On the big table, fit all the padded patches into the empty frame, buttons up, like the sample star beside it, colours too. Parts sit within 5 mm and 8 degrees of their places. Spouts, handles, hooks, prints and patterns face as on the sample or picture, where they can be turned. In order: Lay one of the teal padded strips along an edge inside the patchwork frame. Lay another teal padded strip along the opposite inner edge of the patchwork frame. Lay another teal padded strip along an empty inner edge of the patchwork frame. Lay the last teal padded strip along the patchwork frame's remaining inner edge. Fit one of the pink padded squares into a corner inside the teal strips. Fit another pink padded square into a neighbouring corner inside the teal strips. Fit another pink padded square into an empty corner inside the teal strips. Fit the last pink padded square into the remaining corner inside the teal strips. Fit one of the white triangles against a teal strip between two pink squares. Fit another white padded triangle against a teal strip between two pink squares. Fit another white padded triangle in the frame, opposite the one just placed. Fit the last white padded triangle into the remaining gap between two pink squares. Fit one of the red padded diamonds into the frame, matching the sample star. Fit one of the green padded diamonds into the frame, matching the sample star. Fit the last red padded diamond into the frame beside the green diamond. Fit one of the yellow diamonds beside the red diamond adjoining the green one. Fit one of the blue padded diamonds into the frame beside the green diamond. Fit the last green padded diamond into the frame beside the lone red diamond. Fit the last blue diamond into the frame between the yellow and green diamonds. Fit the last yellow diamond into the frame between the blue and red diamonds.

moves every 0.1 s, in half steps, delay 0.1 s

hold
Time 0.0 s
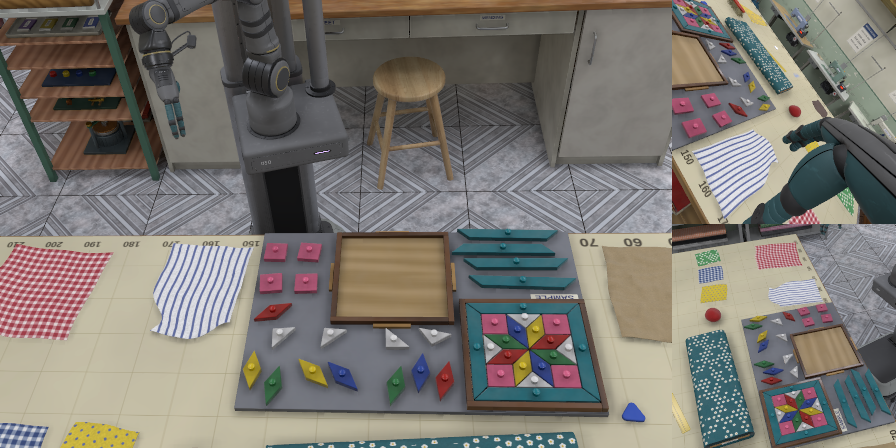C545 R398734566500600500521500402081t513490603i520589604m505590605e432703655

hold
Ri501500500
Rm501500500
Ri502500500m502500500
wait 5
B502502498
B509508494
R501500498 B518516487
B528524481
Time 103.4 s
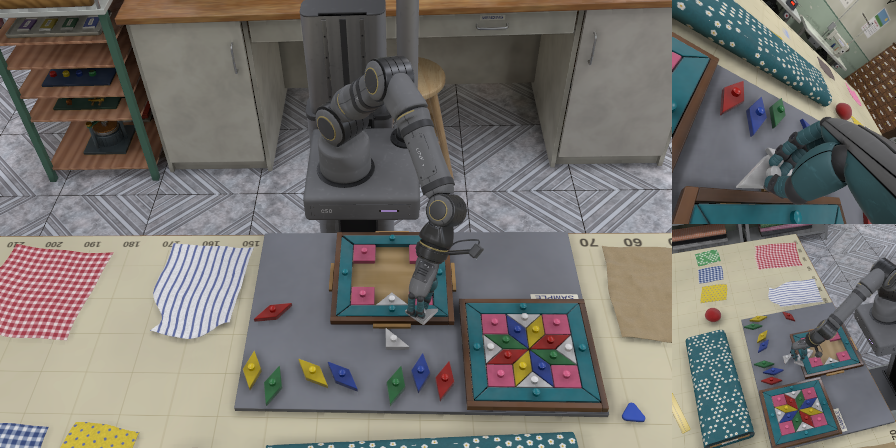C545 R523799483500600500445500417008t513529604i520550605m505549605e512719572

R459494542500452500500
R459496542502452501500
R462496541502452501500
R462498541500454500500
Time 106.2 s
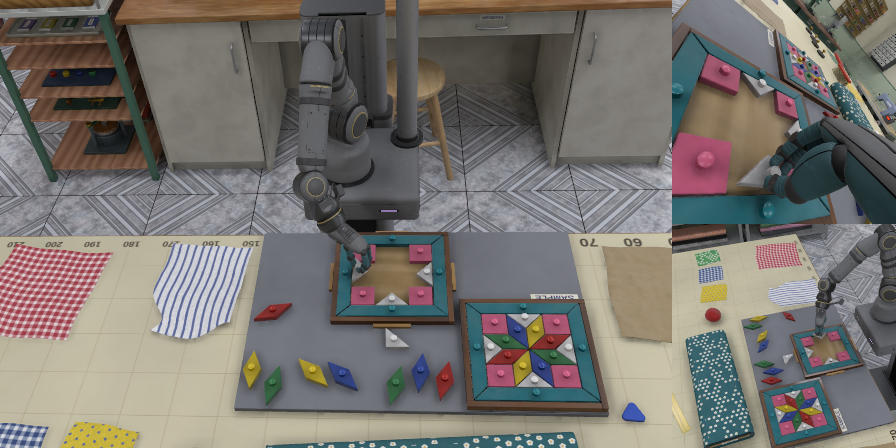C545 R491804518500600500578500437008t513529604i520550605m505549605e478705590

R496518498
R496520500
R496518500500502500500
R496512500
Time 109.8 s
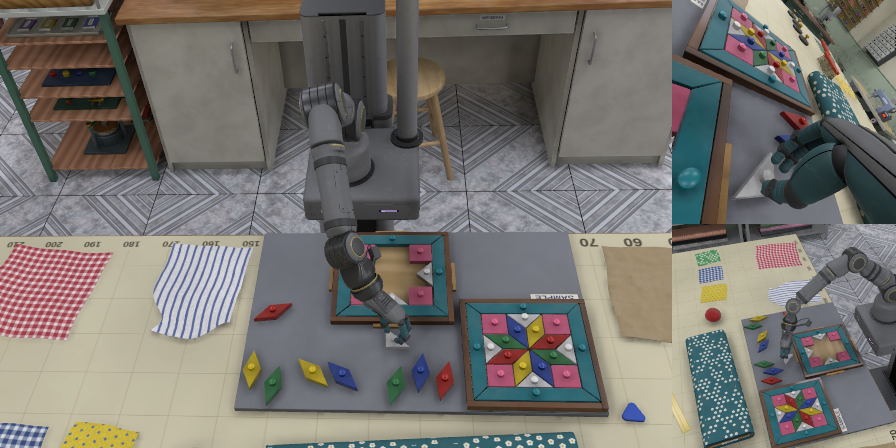C545 R508807473500600500575500434018t513524605i520554605m505555606e477724557

hold
hold
hold
Rt500504500i500498500m500497500
Rt500506500i500496500m500494500
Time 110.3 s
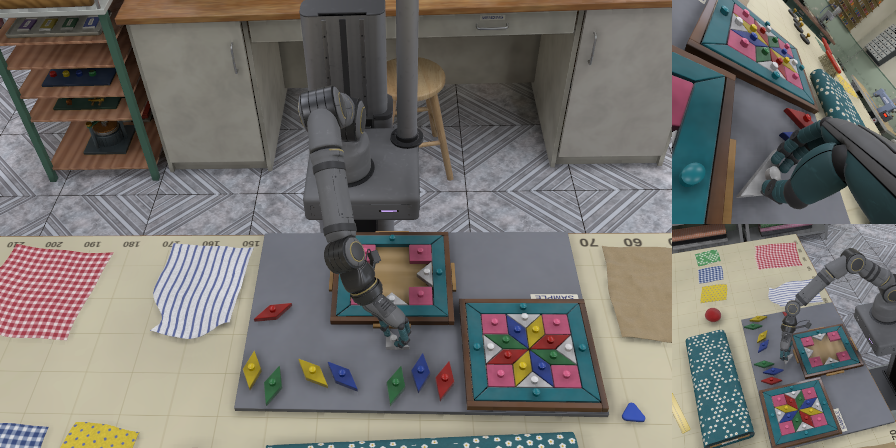C545 R508809473500600500575500434018t513524605i520554605m505555606e477725556

Ri500496500
Rt500505500i500496500m500494500
Rt500501500i500495500m500494500
Rt500504499i500499500m500498499
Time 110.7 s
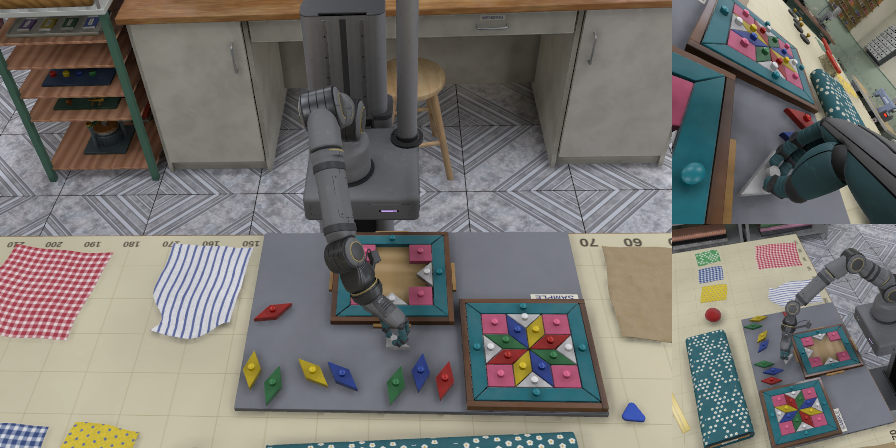C545 R508809473500600500575500434009t513529605i520551605m506549606e477725556

R499498502t500505498
R499484502
R499468502
R499454515500492500500t500503499i500498499
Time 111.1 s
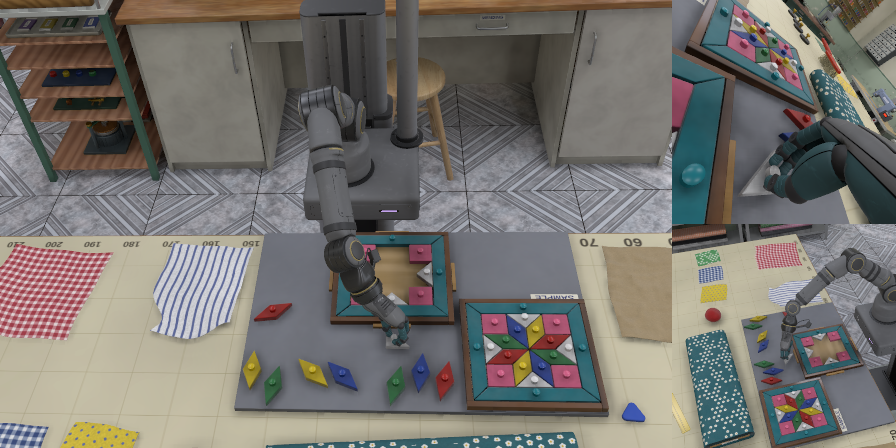C545 R508808473500600500575500434008t513530604i520551606m506550606e477725556

R501452534500482500500
R501458565500472500500
R503466593500466500500
R502476613500462500500
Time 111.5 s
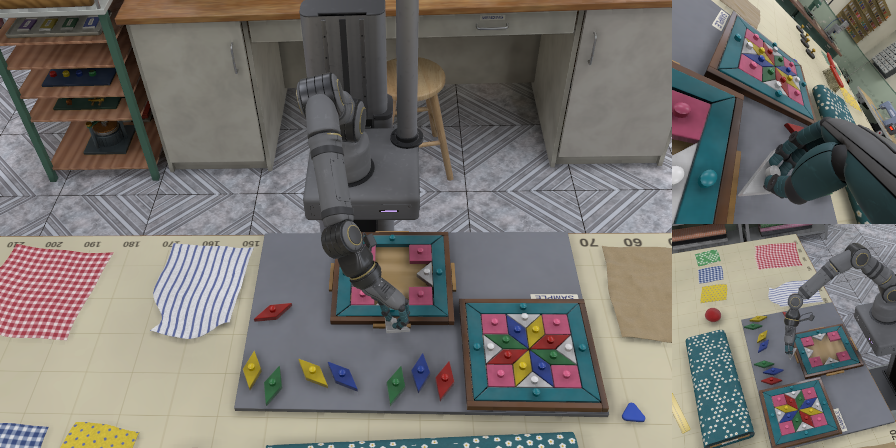C545 R508801479500600500582500442008t513529604i520551605m506549606e476721561

R504484623502460501500
R503492624502460501500
R504496623502460501500
R504500623500462500500
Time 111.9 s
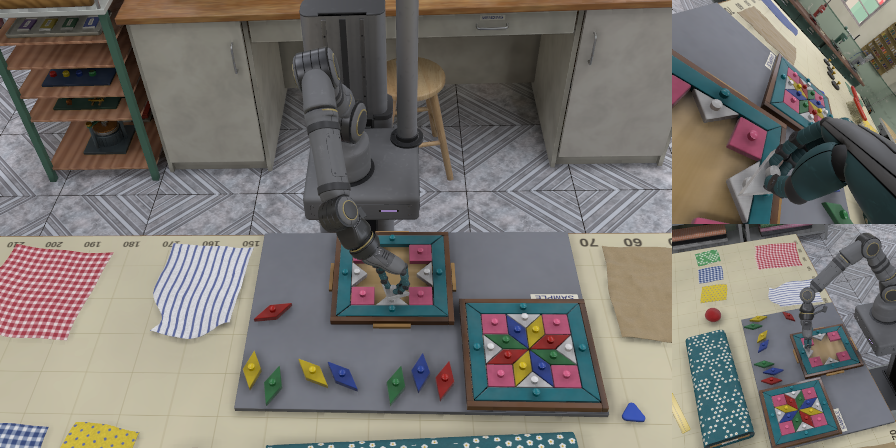C545 R509798499500600499592500462008t513529604i520551605m506549606e474712572

R504504623501462498500
R504506623503462499500
R503508620503460499500
R504510609502462501500
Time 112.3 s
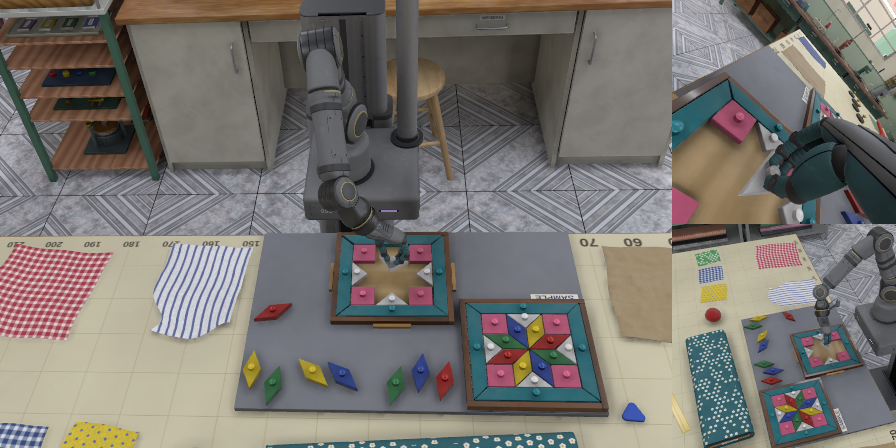C545 R510799520500600499599500483008t513529604i520551605m506549606e477707583

R502514595502464501500
R501524565502474501500
R500530540503482499500
R498526517
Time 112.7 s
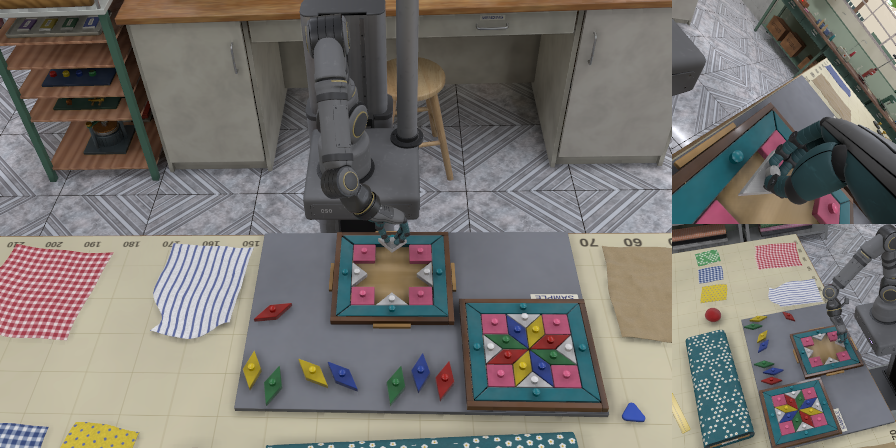C545 R511801535500600500600500502008t513529604i520551605m506549606e481704591

R499514506500496500500
hold
hold
hold
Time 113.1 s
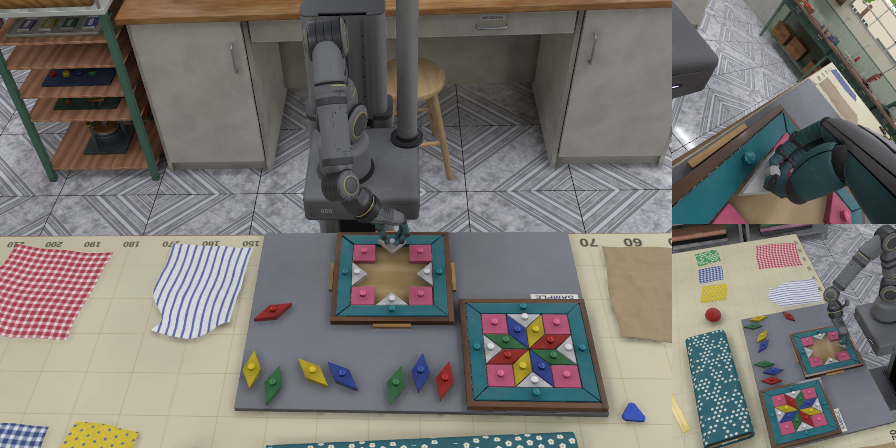C545 R511804536500600500600500505008t513529604i520551605m506549606e480705590

R499502497
R497506496501502498500
R497514496
R497518496
R498520499
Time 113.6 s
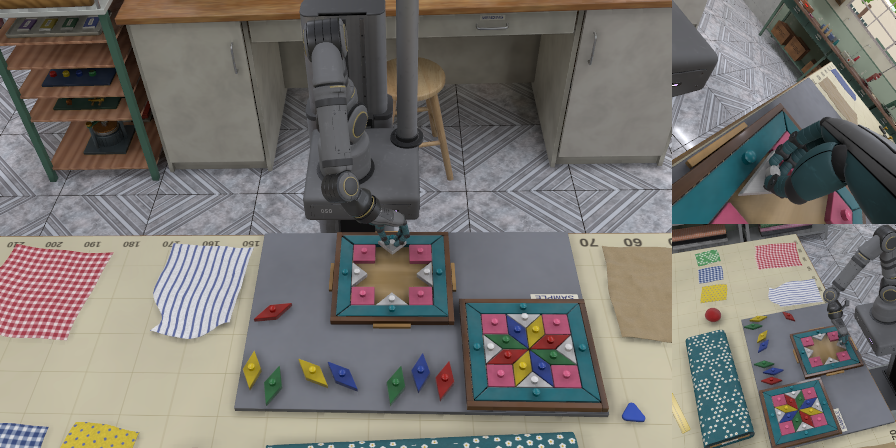C545 R510805536500600500600500504008t513529604i520551605m506549606e479705589

R499516502
R498512504
R498506504
hold
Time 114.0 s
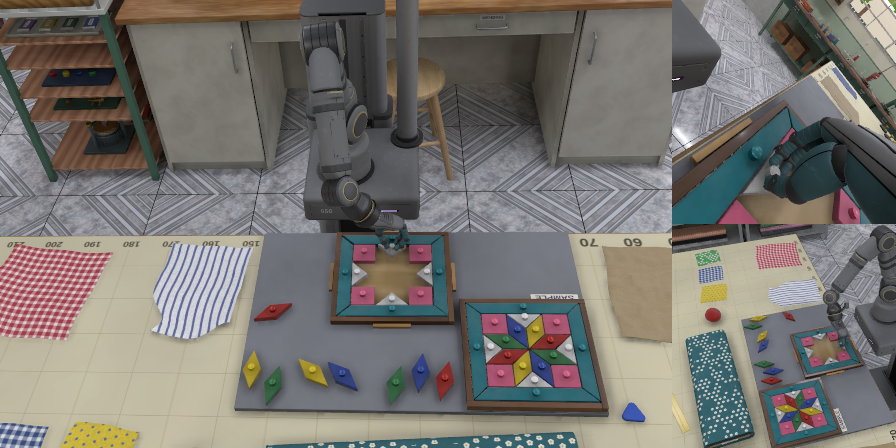C545 R510808536501600500600499504008t513529604i520551605m506549606e478706587

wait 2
R500502500t501502500
Rt500501500i500499500m500499500
Rt500499500i500501500m500501500
Rt500499500i500502500m500502500
R498498499t500498500i500503500m500503500
R498494499t500497500i500503500m500503500
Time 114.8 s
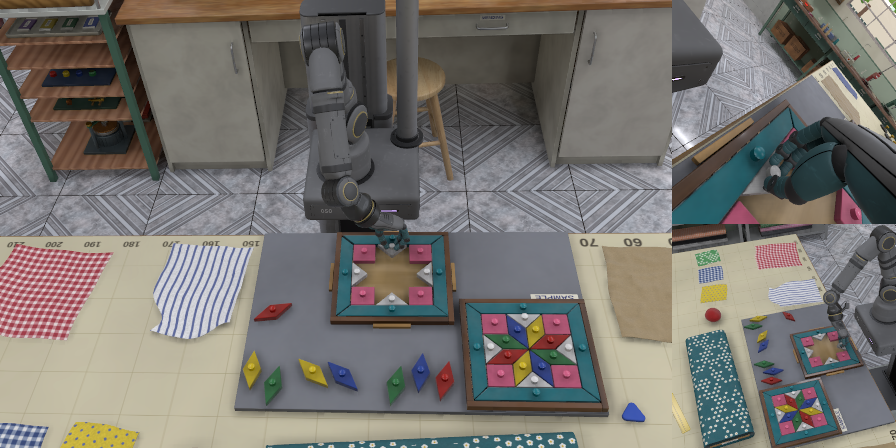C545 R510808536501600500600499504010t513528605i520552605m506550606e478706587

R498480499t500496500i500503500m500503500
R499468497500502500500i500501500m500503500
R503466484500512500500
R509472464500522500500
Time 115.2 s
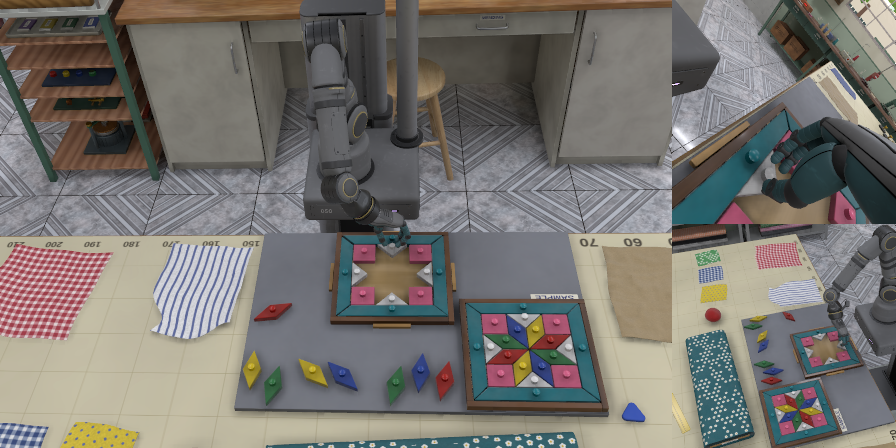C545 R510805536500600500600500503017t513525605i520554605m506554606e479705589

R517476430500532500500
R523478400500540500500
R528482380500544500500
R530486372500546500500
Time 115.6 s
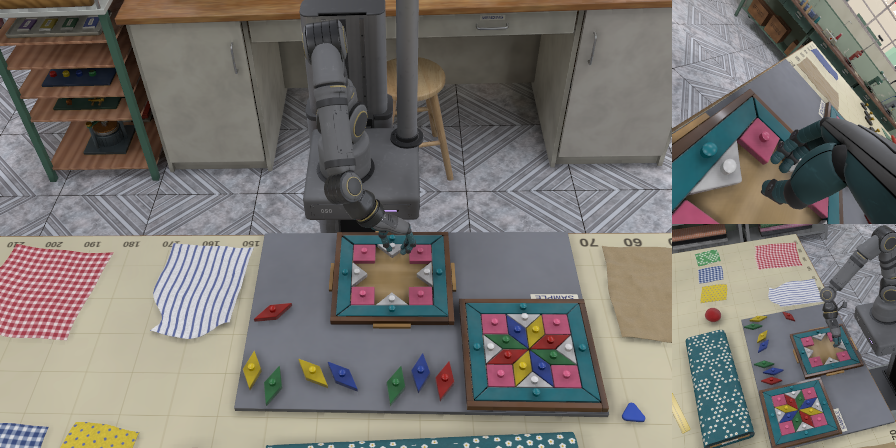C545 R513801525500600500599500485018t513524605i520554605m506555606e479705587

R531492370500546500500
R531494370498546499500
R531498370498546499500
R531498370498546499500
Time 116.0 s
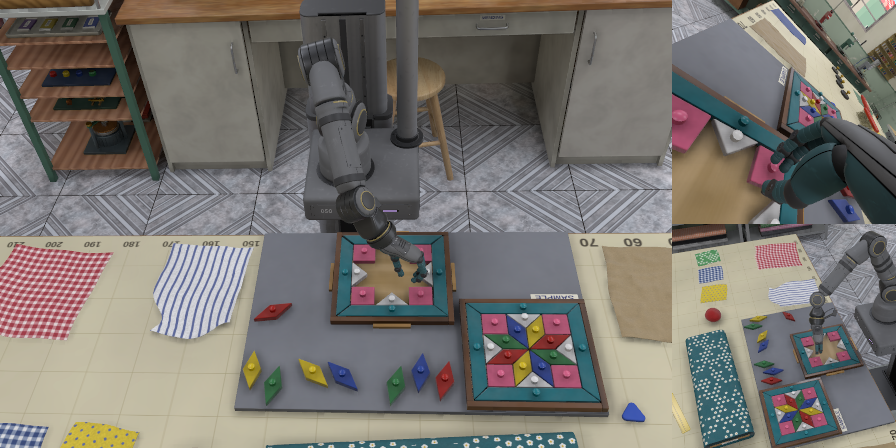C545 R518799503500600501591500459018t513524605i520554605m506555606e477710576

R531500368498546499500
R531502370497546501500
R531504370497546501500
R531504370497548501500
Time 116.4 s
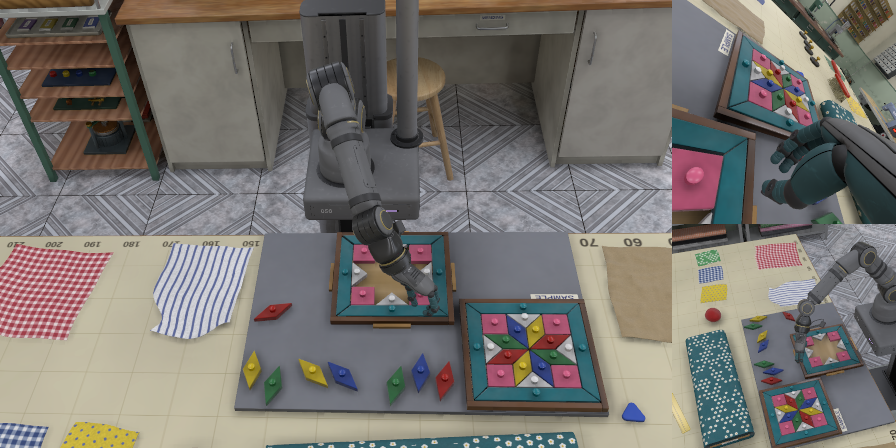C545 R524800481500600501578500437018t513524605i520554605m506555606e481717564

R531506370500548500500
R530508372500546500500
R528510384497544501500
R524514402497542501500
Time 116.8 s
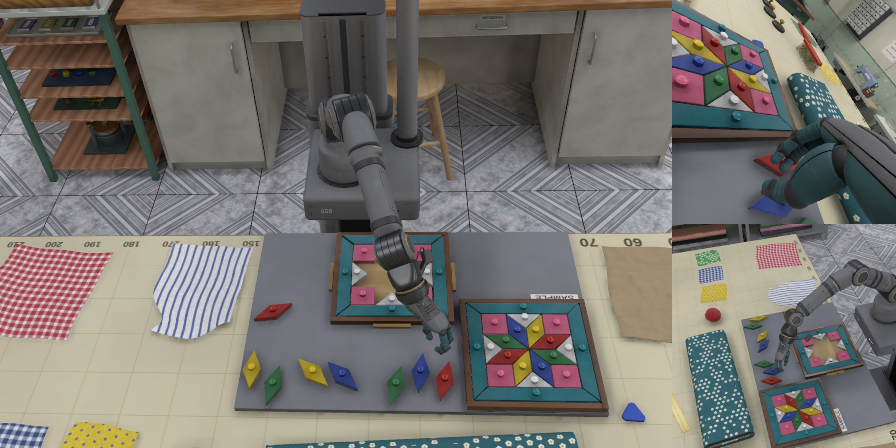C545 R529801460500600502558501419018t513524605i520554605m506555606e492729553

R518522433497532501500
R511530459497520501500
R503526481497510501500
R499514493
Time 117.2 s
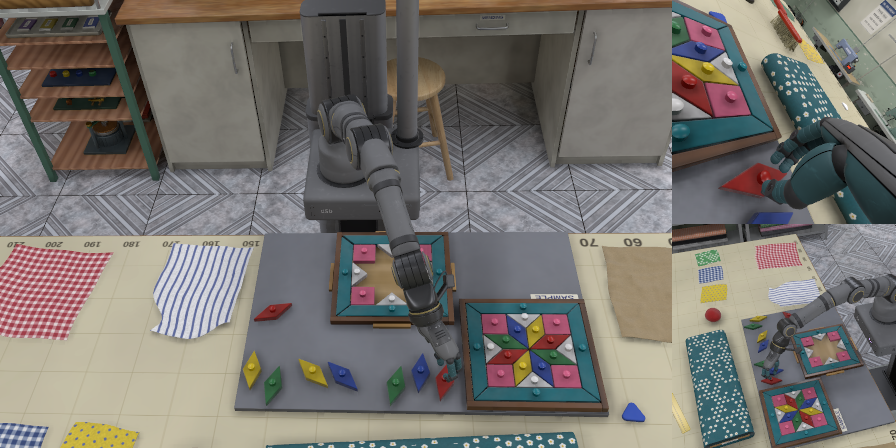C545 R532804449500600501543501410018t513524605i520554605m506555606e500743546

hold
hold
R498508499
R498516499
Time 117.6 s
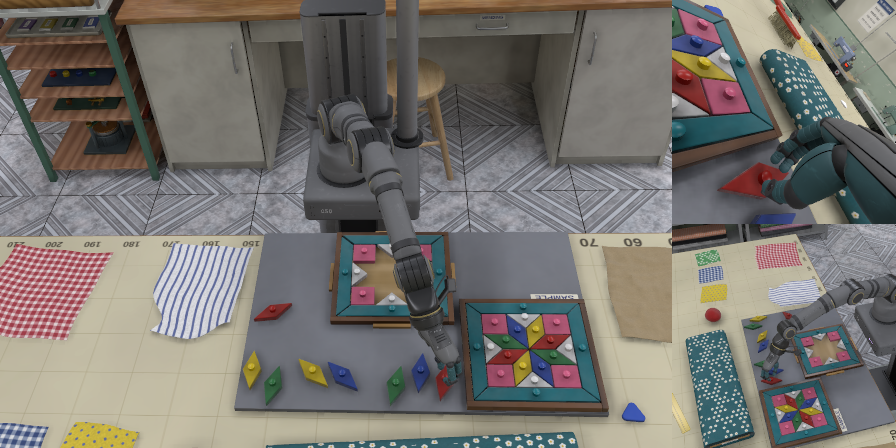C545 R532806448500600500542500409018t513524605i520554605m506555606e501745546

R498522499
R498522499
hold
hold
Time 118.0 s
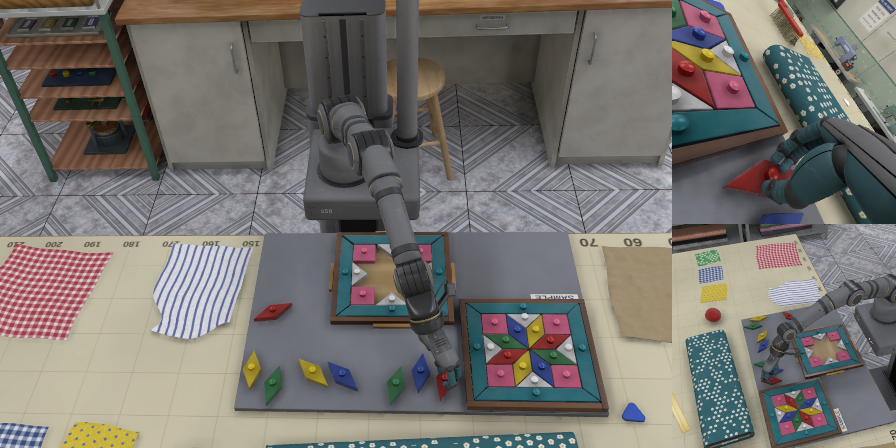C545 R532809448500600500542500409018t513524605i520554605m506555606e501746545

R497502501
Rt500506500i500496500m500494500
hold
Ri500495500
Rt500502500i500495500m500494500
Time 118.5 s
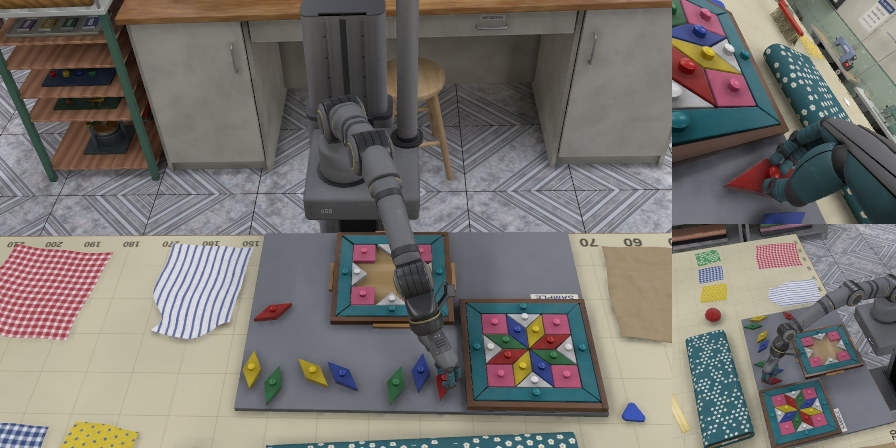C545 R532810448500600500542500409012t513527605i520552605m506551606e500747545

Rt500500499i499495500m500499500
Rt500504499i499499500m500498499
Rt500506498i499500499
hold
R498492499
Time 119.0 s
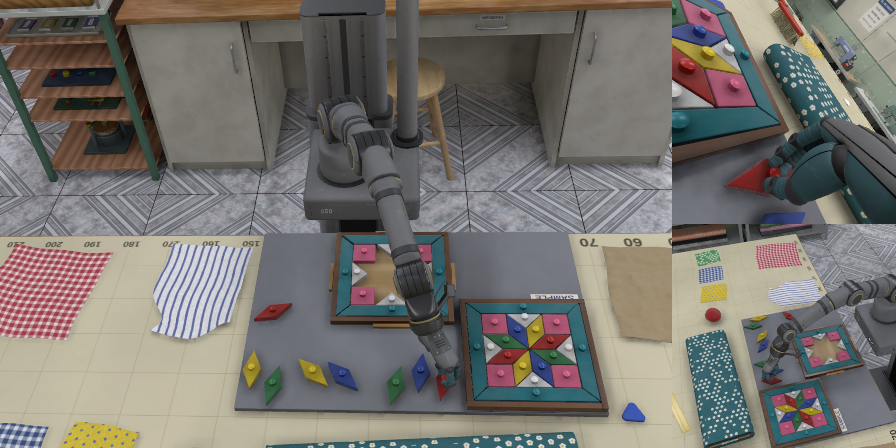C545 R532810448500600500542500409009t513528605i520549605m506549605e500747545

R498476499
R498460508500504500500
R496448522500514500500
R493450550500524500500
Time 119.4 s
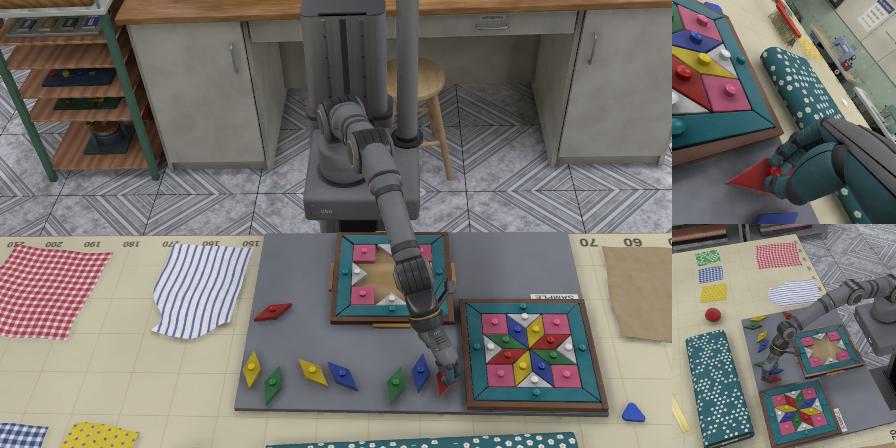C545 R532806448500600500541500409008t513529604i520550605m506549606e500745546

R487458581500534500500
R481470607500538500500
R476480620500540500500
R476488622500542500500
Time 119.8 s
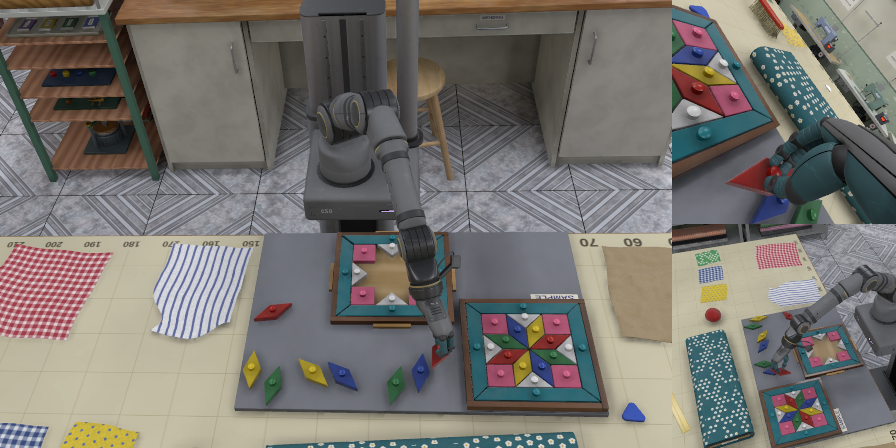C545 R530799462500600500523500403008t513529604i520550605m506549606e504729557

R477492623502542501500
R478496621502542501500
R478498621502542501500
R478500621502542501500
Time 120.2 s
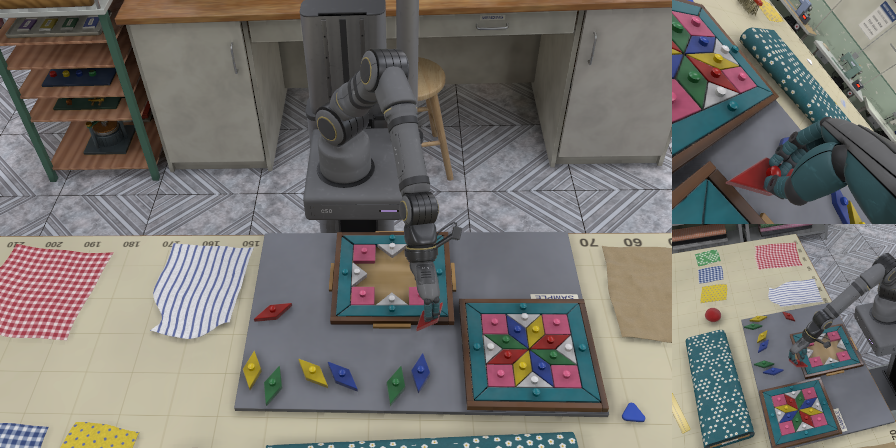C545 R527798482500600500499500400008t513529604i520550605m506549606e510716575

R478502621502542501500e534478608
R478504621502542501500e531488609
R478506621500542500500
R482506614499540502500t500503500m499498499
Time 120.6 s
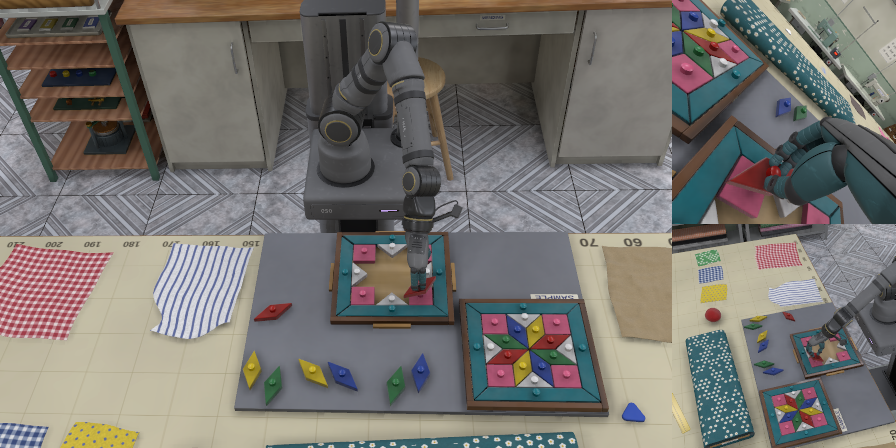C545 R523799503501600500476500403008t513529604i520550605m506549606e515711592

R484508601499540502500
R487514576501534503500
R490526548502524501500
R494528526502514501500
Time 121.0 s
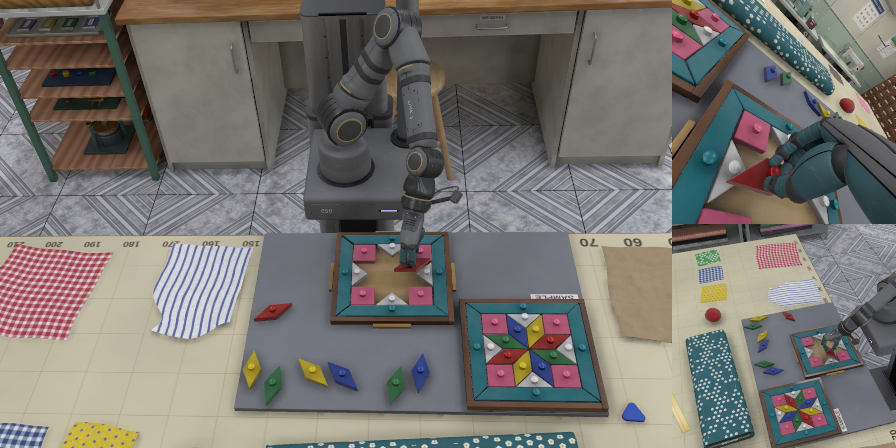C545 R521801519500600500455500411008t513529605i520550605m505549605e518712608

hold
hold
hold
hold
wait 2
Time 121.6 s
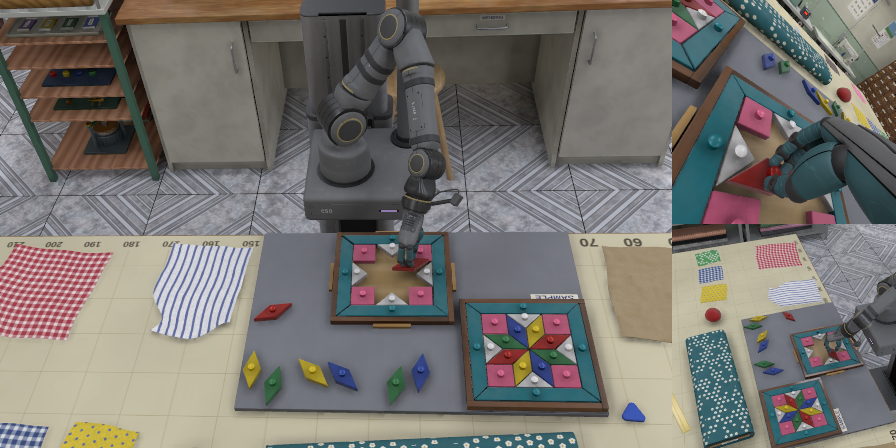C545 R520804521500600500452500413008t513529605i520550605m505549605e521714610

R499500497
R497500496
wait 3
R497502501494490495500e484488501
R499508502490482493500
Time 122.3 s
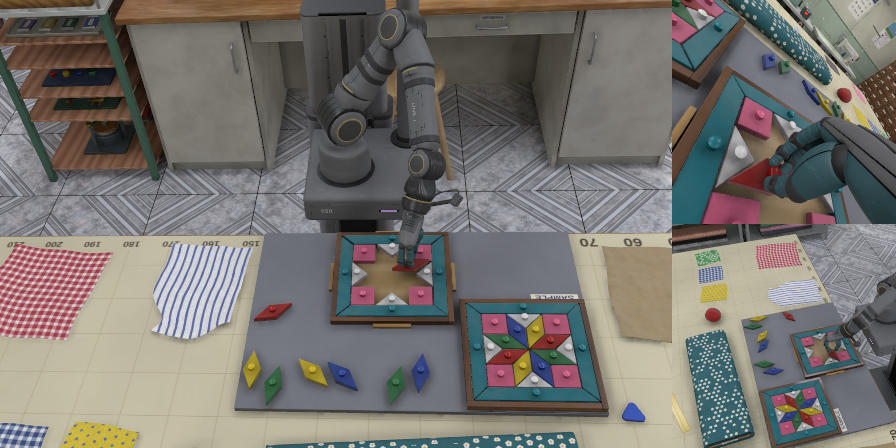C545 R520804521500600500452500412008t513529605i520550605m505549605e521714610

R499514502490482493500
R499520502
R500518500t499503499
R502516501501502498500
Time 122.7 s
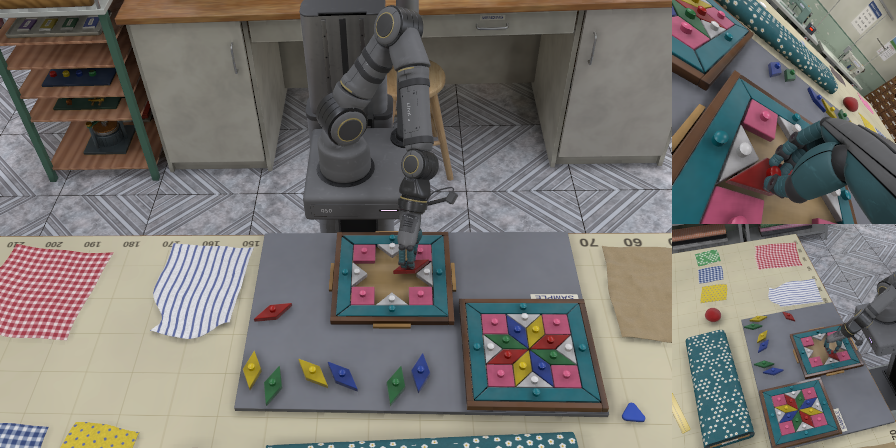C545 R521806521503600496459497409008t513529605i520550605m505549605e519713610

R504510500
R506506501
hold
hold
